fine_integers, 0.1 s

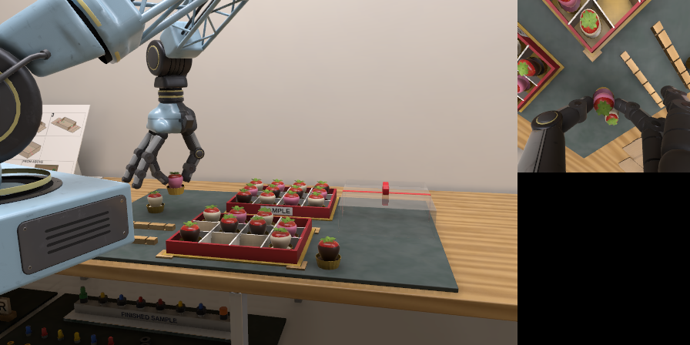R 593 214 119, 0 1 -100, -90 43 1, 32, tips 0 -29 176, 30 103 172, 0 26 178, -30 109 169. Camera -206 -567 353, 81 54 -21, 55 -83 -2
59264,21410,11870,-16805,26484,144,3161,0,-2866,17580,3034,10305,17232,0,2626,17796,-3034,10890,16928

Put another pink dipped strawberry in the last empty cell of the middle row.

56799,16929,11763,-16820,26509,106,1662,0,-2551,17512,3034,10294,17242,0,1971,17615,-3034,10732,17074
